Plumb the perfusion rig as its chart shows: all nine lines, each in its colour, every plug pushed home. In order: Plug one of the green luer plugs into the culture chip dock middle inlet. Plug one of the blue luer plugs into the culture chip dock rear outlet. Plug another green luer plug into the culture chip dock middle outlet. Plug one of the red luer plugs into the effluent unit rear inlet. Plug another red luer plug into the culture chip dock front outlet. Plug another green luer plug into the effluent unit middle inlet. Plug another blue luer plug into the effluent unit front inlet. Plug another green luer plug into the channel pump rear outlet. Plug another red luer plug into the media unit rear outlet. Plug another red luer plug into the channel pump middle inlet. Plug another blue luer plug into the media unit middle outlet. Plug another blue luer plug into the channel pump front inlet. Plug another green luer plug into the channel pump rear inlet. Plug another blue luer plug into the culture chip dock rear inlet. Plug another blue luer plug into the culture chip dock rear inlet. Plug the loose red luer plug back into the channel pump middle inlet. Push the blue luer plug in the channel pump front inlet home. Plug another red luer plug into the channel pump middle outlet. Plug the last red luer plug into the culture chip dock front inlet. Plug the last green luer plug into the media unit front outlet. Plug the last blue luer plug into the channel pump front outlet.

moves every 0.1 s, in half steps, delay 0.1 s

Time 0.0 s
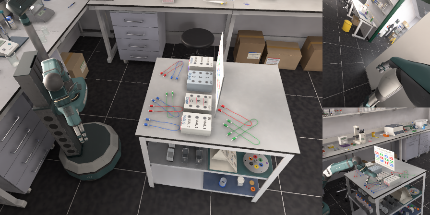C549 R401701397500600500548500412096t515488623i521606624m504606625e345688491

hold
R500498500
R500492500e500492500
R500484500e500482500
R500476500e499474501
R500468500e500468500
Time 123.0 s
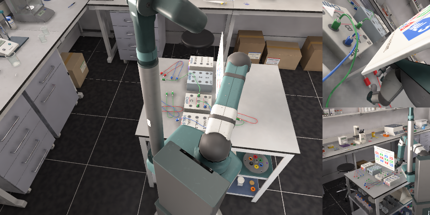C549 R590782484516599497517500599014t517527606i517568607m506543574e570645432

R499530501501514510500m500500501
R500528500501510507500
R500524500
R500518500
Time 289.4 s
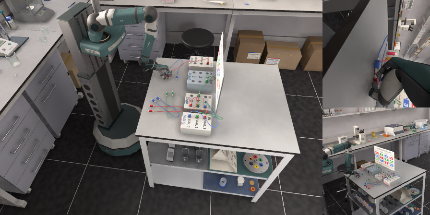C549 R501790575552566445573500568002t517534606i518557608m507544570e474666581

Ri500499500
Rt500499500i500501500
Rt500496501i500503500
hold
Rt500498500
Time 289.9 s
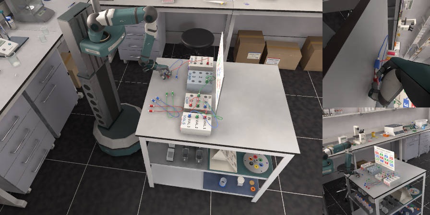C549 R501790575552566445573500568005t517531606i518559607m507544570e474666581

hold
R497500503
R496500507500498500500
Ri499501500
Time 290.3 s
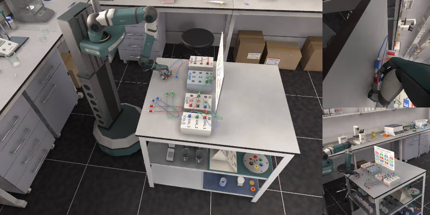C549 R501790575552566445573500569007t517530606i518560607m507544570e474666582

hold
Rt500505500i500496500m500500504
hold
Rt501501500i500500499
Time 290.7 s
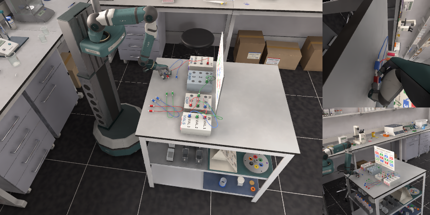C549 R501790575552565445572500569004t517532606i518560608m507543572e474666582

Rt501505497i501496497m499500500
Rt502510494i502491494m500500497
Rt501505497i501494498
Rt501506497i501494499m500500497
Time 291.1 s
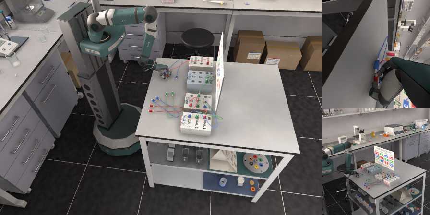C549 R501790575552566445572500569002t517534606i519558606m506543572e474666582

Rm500500497
Rt501508497m500500497
Rm500500497
hold
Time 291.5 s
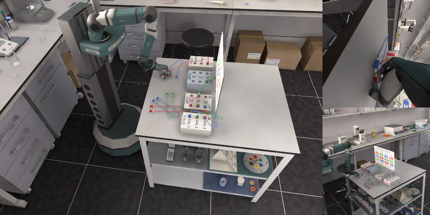C549 R501790575552566445572500569001t517534606i519557607m507544568e474666582

Rt501506497i500496498m500500498
Rt500502499i500498499m500500501
Rt500499500i500501500
Rt500497500i500503500
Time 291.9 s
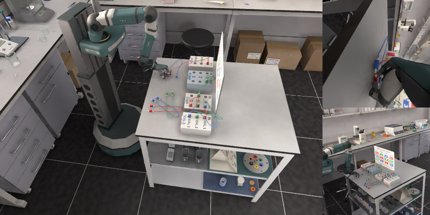C549 R501790575552566445572500569002t517534606i519557607m507543567e474666582

Rt500497500
hold
R499500501
R493500507500498500500
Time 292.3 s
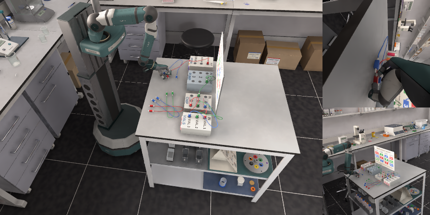C549 R501790575552566445572500569006t517531606i519560607m506544568e474666582

R489500511
R490500510500498500500
hold
hold
